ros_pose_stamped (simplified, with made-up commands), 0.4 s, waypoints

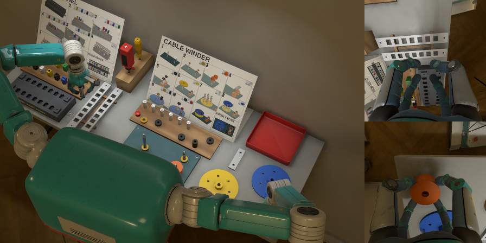R 251 -495 30, -1 -1 -100, 80 61 -1, 51, tips 0 -33 123, 33 0 123, 0 32 123, -32 0 123. L 409 326 185, -1 0 -100, -84 -54 1, 28, tips 0 21 123, 21 0 123, 0 -21 123, -21 0 123. Base. Camera -544 -460 1675, 53 21 -82, 37 -93 1
right_pose: {position: {x: 0.2507, y: -0.4949, z: 0.0297}, orientation: {x: -0.444, y: -0.896, z: 0.004, w: 0.001}}
right_gripper: {position: 0.0511}
right_thumb: {thumb_x: 0.0000, thumb_y: -0.0326, thumb_z: 0.1235}
right_index: {index_x: 0.0329, index_y: 0.0000, index_z: 0.1232}
right_middle: {middle_x: 0.0000, middle_y: 0.0320, middle_z: 0.1233}
right_ring: {ring_x: -0.0320, ring_y: 0.0000, ring_z: 0.1232}
left_pose: {position: {x: 0.4092, y: 0.3256, z: 0.1850}, orientation: {x: 0.877, y: -0.480, z: -0.004, w: 0.002}}
left_gripper: {position: 0.0282}
left_thumb: {thumb_x: 0.0000, thumb_y: 0.0209, thumb_z: 0.1231}
left_index: {index_x: 0.0207, index_y: 0.0000, index_z: 0.1229}
left_middle: {middle_x: 0.0000, middle_y: -0.0207, middle_z: 0.1229}
left_ring: {ring_x: -0.0207, ring_y: 0.0000, ring_z: 0.1229}
base: {forward: 0.0000, left: 0.0000, turn_left: 0.000}

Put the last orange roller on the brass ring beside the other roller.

right_pose: {position: {x: 0.2517, y: -0.4930, z: 0.0552}, orientation: {x: -0.444, y: -0.896, z: 0.004, w: 0.001}}
right_gripper: {position: 0.0330}
right_thumb: {thumb_x: 0.0000, thumb_y: -0.0190, thumb_z: 0.1188}
right_index: {index_x: 0.0136, index_y: 0.0000, index_z: 0.1161}
right_middle: {middle_x: 0.0000, middle_y: 0.0118, middle_z: 0.1160}
right_ring: {ring_x: -0.0134, ring_y: 0.0000, ring_z: 0.1167}
left_pose: {position: {x: 0.4092, y: 0.3255, z: 0.1850}, orientation: {x: 0.877, y: -0.480, z: -0.004, w: 0.002}}
left_gripper: {position: 0.0283}
left_thumb: {thumb_x: 0.0000, thumb_y: 0.0202, thumb_z: 0.1233}
left_index: {index_x: 0.0210, index_y: 0.0000, index_z: 0.1230}
left_middle: {middle_x: 0.0000, middle_y: -0.0210, middle_z: 0.1230}
left_ring: {ring_x: -0.0210, ring_y: 0.0000, ring_z: 0.1230}
